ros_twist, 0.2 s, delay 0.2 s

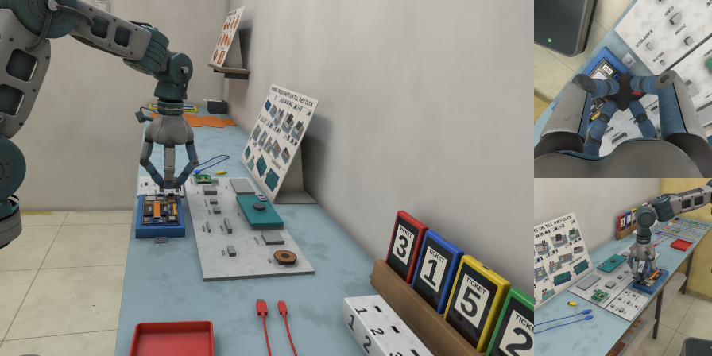R 527 -17 76, 0 1 -100, 93 -36 0, 30, tips 0 -21 157, 29 0 158, 0 28 158, -28 0 157. Camera 178 -834 389, 60 74 -31, 80 -60 11

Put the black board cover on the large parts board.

twist: {linear: {x: 0.240, y: 0.059, z: -0.023}, angular: {x: 0.00, y: 0.00, z: 0.00}}
gripper: {position: 0.014}
thumb: {thumb_x: 0.000, thumb_y: -0.005, thumb_z: 0.002}
index: {index_x: 0.007, index_y: 0.000, index_z: 0.002}
middle: {middle_x: 0.000, middle_y: 0.000, middle_z: 0.000}
ring: {ring_x: -0.006, ring_y: 0.000, ring_z: 0.001}
